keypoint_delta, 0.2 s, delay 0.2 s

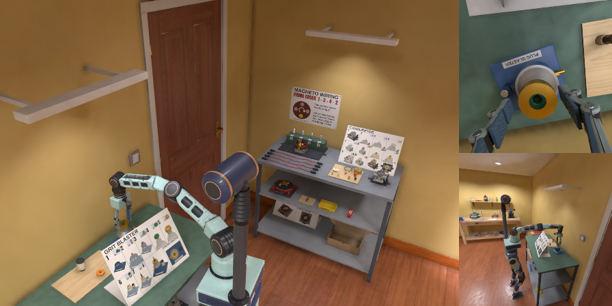R -570 1332 1621, -2 100 2, -47 1 -88, 75. Base. Camera 2307, 1 48 88, 100 -1 0

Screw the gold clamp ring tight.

R498501498476500457522500543 B500500500
